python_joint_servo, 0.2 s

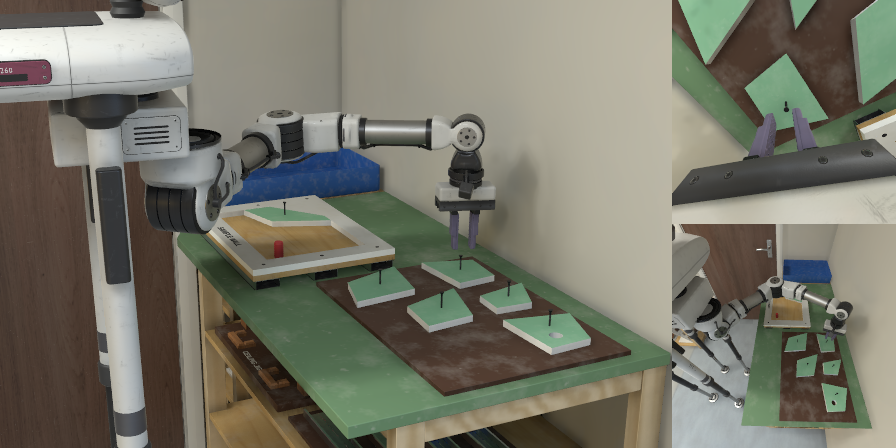R joints -55 95 90 82 86 91 74, 811 145 79, 0 1 -100, -98 19 0, 24. Torso joints 631. Base. Camera 22 -1574 729, 28 91 -31, 96 -29 -1
arm.servo_j([-0.959, 1.657, 1.564, 1.427, 1.495, 1.595, 1.292])
arm.gripper.move(0.024)
torso.move(0.631)
base.move(0.000, 0.000, 0.000)

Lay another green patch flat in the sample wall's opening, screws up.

arm.servo_j([-0.965, 1.648, 1.571, 1.444, 1.502, 1.585, 1.281])
